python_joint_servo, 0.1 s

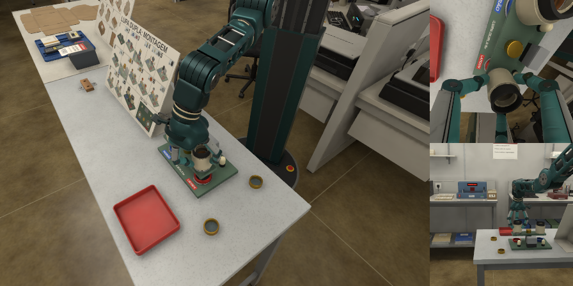R joints 0 44 41 -12 -65 -149, 608 -6 110, -24 13 -96, -84 46 27, 50, tips 0 -33 152, 29 17 152, -28 16 152. Torso joints 829. Base. Camera 944 222 588, -60 -34 -73, -50 87 1
arm.servo_j([0.008, 0.776, 0.723, -0.214, -1.129, -2.592])
arm.gripper.move(0.050)
arm.move_thumb(0.000, -0.033, 0.152)
arm.move_index(0.029, 0.017, 0.152)
arm.move_middle(-0.028, 0.016, 0.152)
torso.move(0.829)
base.move(0.000, 0.000, 0.000)

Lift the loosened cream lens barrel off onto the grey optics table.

arm.servo_j([0.008, 0.765, 0.780, -0.210, -1.173, -2.601])
arm.gripper.move(0.035)
arm.move_thumb(0.000, -0.021, 0.148)
arm.move_index(0.011, 0.007, 0.145)
arm.move_middle(-0.011, 0.007, 0.145)
